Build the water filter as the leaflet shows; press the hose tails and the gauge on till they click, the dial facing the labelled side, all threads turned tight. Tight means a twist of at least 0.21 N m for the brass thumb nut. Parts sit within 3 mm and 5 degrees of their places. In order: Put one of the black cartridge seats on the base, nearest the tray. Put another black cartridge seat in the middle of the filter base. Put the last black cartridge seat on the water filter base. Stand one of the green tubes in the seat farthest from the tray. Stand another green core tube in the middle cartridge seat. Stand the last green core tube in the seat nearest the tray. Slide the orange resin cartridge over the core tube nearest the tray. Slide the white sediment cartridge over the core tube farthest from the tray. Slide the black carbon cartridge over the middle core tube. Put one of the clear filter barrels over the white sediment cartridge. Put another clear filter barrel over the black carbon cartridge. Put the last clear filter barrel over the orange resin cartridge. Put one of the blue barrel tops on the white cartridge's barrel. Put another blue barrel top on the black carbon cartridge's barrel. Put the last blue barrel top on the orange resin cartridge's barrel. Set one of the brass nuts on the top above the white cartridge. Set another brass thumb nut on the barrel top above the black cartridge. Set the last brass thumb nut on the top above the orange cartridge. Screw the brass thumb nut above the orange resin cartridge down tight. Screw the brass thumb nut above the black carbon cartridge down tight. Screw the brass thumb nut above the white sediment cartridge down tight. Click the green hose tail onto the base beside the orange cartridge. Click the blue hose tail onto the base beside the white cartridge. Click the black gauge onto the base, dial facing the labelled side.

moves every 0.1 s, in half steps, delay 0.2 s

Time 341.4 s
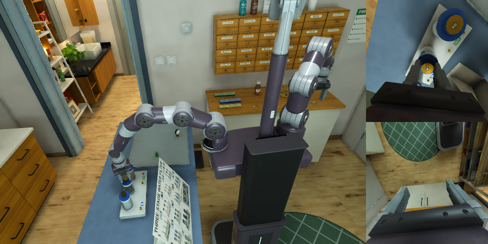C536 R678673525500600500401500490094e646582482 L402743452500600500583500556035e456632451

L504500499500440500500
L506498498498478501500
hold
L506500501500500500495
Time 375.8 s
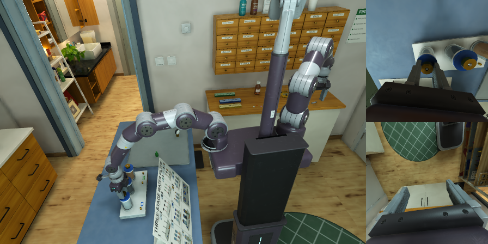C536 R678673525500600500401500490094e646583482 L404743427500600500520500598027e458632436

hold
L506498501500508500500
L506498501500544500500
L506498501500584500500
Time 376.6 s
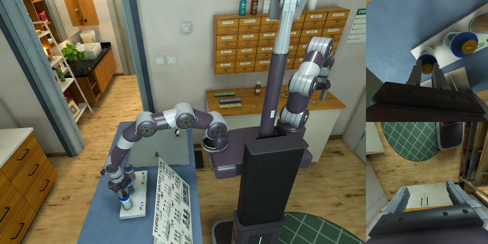C536 R678673525500600500401500490094e646583482 L404743427500600500573500568027e458632436

L504498499500604500500
L504498499500604500500
L503498498500604500500
L503498498500604500500
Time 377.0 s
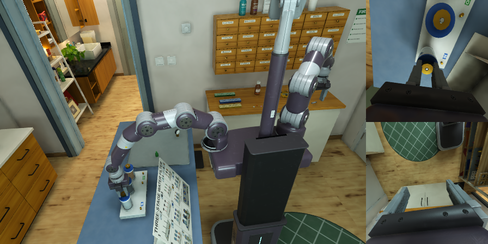C536 R678673525500600500401500490094e646583482 L405743427500600500600500497027e458633436

L502498499500604500500
L502498499500606500500
L502498499498604501500
L500498500500604503500
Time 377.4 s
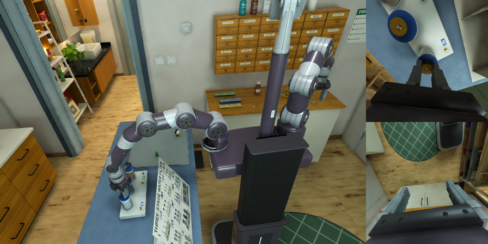C536 R678673525500600500401500490094e646583482 L405743427501600501568500427027e458633436

L500498500501604502500
L500498500501604502500
L500498500500604503500
L501498502500604503500
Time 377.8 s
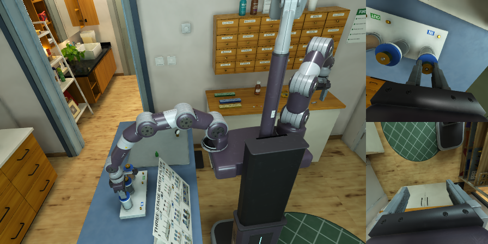C536 R678673525500600500401500490094e646583482 L405743427502600501497501400027e458633436

L500498503500604503500
L500498503501604502500
L501498504501604502500
L501498504501604502500
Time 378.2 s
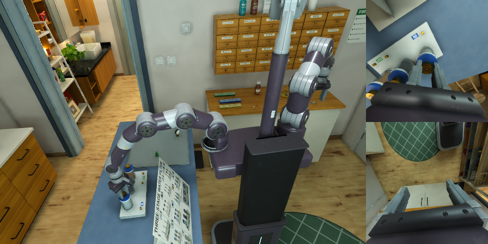C536 R678673525500600500401500490094e646583482 L405743427501600500427501432027e458633436

L502498503501604502500
L502496503501604502500
Re461486476 L503496505501604502500e477546499
L503496505501604502500
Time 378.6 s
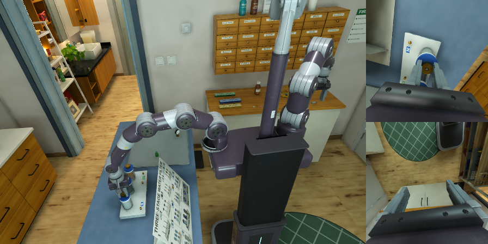C536 R678673525500600500401500490094e646583482 L405743426501600500401501513027e458633436

L503496505501604502500
L505496504501598502500
L505496504501560502500
L505496504501520502500
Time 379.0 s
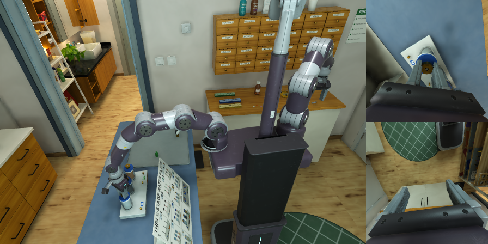C536 R677673524500600500401500490094e646583482 L404743427501600500431501572027e458632436

hold
L505496504500500500500
hold
hold
L505496504500500500510
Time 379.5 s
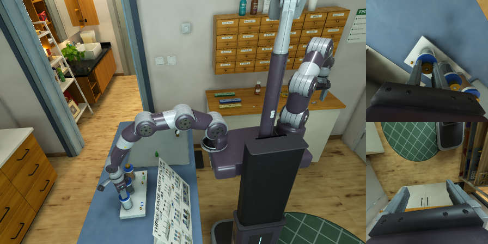C536 R678673525500600500401500490094e646583482 L404743427501600500445500584027e458632436

L505496504500500500508
hold
hold
L507500500500492500500
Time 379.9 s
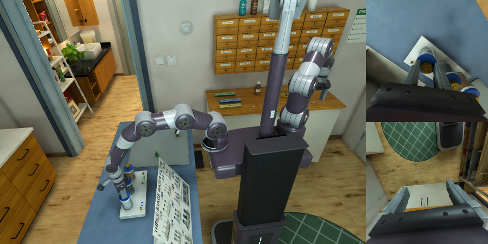C536 R678673525500600500401500490094e646583482 L404743427501600500446501584035e458632436

L507500500501456502500
L506500501500416503500
L506500501500398500500
L506500501500396500500
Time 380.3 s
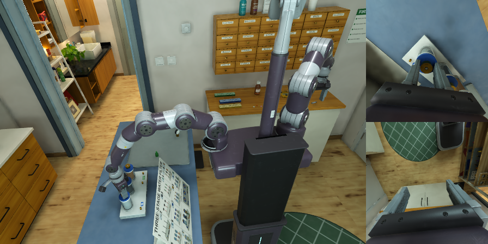C536 R678673525500600500401500490094e646583482 L404743427500600500416500554035e458632436

L507498500500396500500
L506498501500396500500
L506500501500396500500
L506500501500396500500
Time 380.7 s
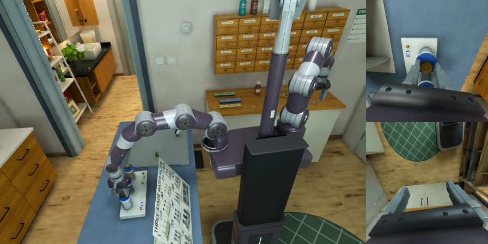C536 R678673525500600500401500490094e646583482 L404743427500600500401500489035e458632436

L507498503500396500500
L507498503500396500500
L506498501500398500500
L507500500500396500500
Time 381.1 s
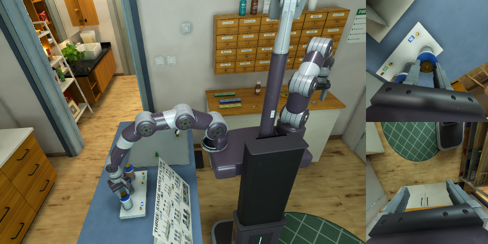C536 R678673525500600500401500490094e646583482 L404743427501600500438500422035e458632436

L507500500500396500500
L506498501501396502500
L506498501501396502500
L506500501500396500500
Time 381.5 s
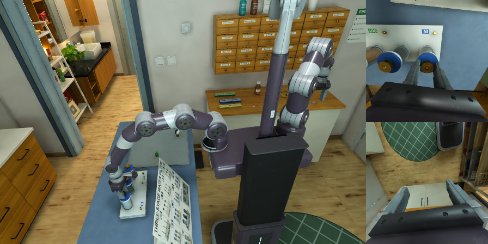C536 R678673525500600500401500490094e646583482 L404743427501600500521500402035e458632436

L506500501500396500500
L506498501500396500500
L506498501500396500500
L506498501500398500500
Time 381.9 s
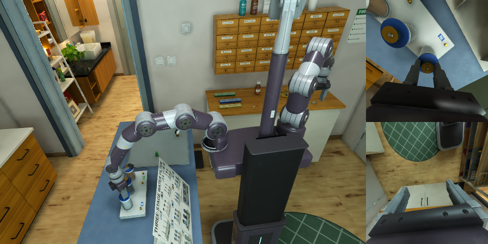C536 R678673525500600500401500490094e646583482 L404743427501600500579500438035e458632436

L506500501500396500500
L506500501498396501500
L506498501498398501500
L506498501501396502500
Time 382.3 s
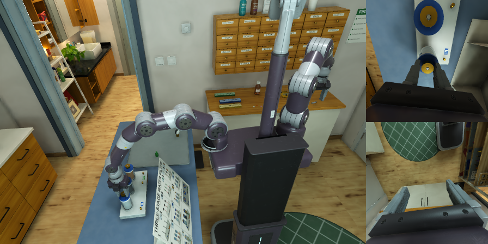C536 R678673525500600500401500490094e646583482 L404743427501600500599499512035e458632436

L506498501501396502500
L506500501500396500500
L506500501498396501500
L506500501498404501500
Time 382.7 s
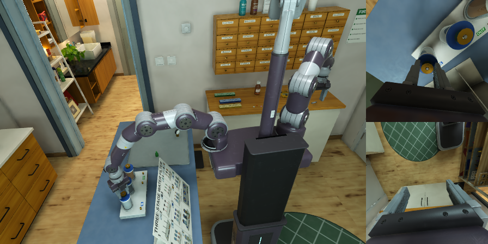C536 R678673525500600500401500490094e646583482 L404743427500600501562499579035e458632436

L506498501500440500500
L507498500500478500500
hold
L506500501500500500495
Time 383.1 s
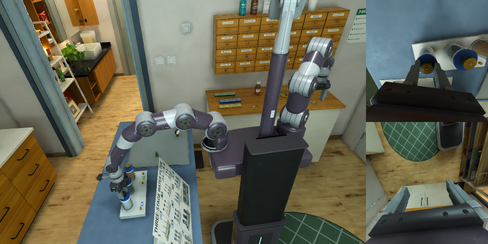C536 R678673525500600500401500490094e646583482 L404743427500600500520500598035e458632436

hold
L507498503500502500495
L506498501
L506498501501500502495
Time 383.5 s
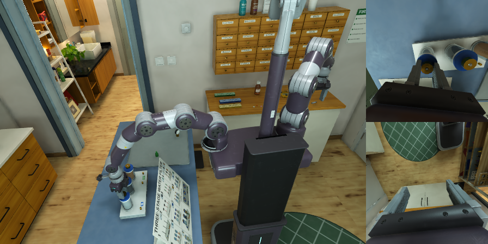C536 R678673525500600500401500490094e646583482 L404743427501600500520500598027e458632436

hold
L506498501500508500500
L506498501500544500500
L506498501500582500500
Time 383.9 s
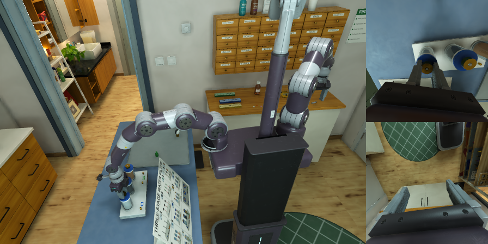C536 R678673525500600500401500490094e646583482 L404743427500600500527500596027e458632436

L506498501500600500500
L506498501500604500500
L506498501500604500500
L504498499500602500500
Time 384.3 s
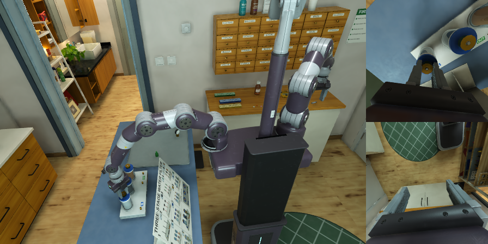C536 R678673525500600500401500490094e646583482 L404743427500600500580499561027e458632436

L504498499500604500500
L504498499500604500500
L504498499500604500500
L503498498500604500500
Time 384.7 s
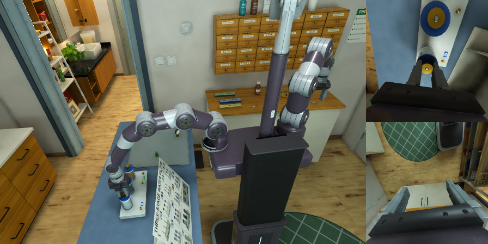C536 R678673525500600500401500490094e646583481 L405743427501600500597499477027e458632436

L502498499500604500500
L502498499500604500500
L502498499501604502500
L500498500501604502500
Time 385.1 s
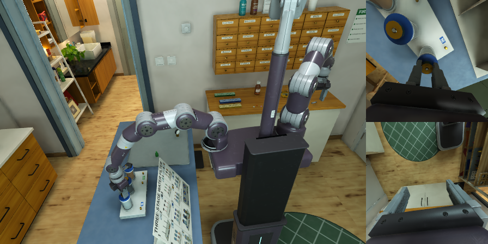C536 R678673525500600500401500490094e646583481 L405743427501600500561500421027e458633436

L500496500498604501500
L500496500500604503500
L501496502501604502500
L501496502501604502500
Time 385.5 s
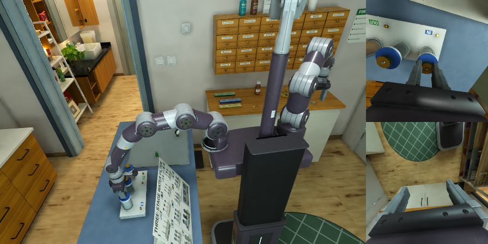C536 R678673525500600500401500490094e646583481 L405743427501600500487500401027e458633436

L501496502500604503500
L501496502500604503500
L502496503501604502500
L502496503501604502500
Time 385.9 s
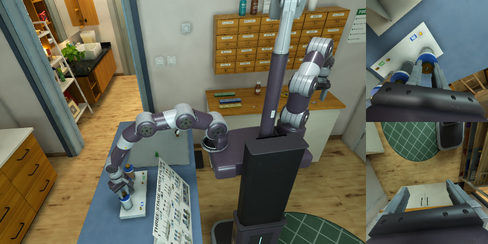C536 R678673525500600500401500490094e646583481 L405743427501600500421501439027e458633436

L502496503501604502500
L502496503501604502500
L502496503501604502500
L503496505500604500500
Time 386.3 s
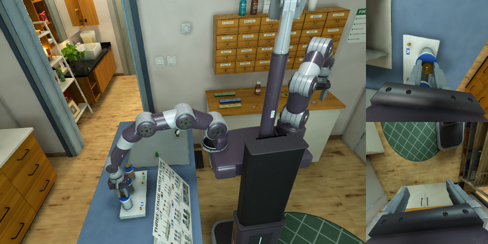C536 R678673525500600500401500490094e646583482 L405743427501600500403501523027e458633436

L503496505500604500500
L505496504501598502500
L505496504501560502500
L505496504500520500500
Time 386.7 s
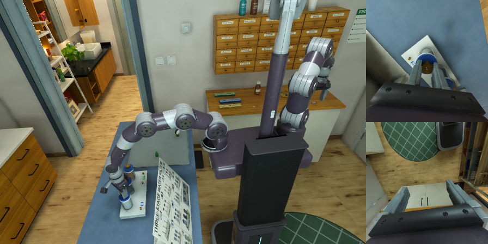C536 R678673524500600500401500490094e646583482 L404743427501600500438501578027e458633436

hold
hold
L505496504500500500510
L505496504500500500508
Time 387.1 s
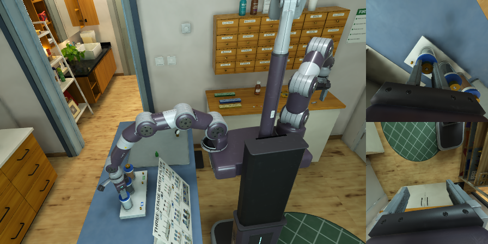C536 R678673525500600500401500490094e646583482 L404743427501600500445501584027e458633436

hold
hold
L507500500501492502500
L506500498501456502500
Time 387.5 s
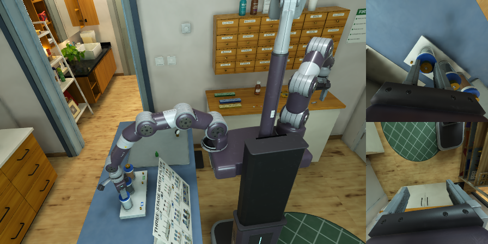C536 R678673525500600500401500490094e646583482 L404743427501600500445501583035e458632437

L506498501500418500500
L506498501500400500500
L506498501500396500500
L506498501500396500500
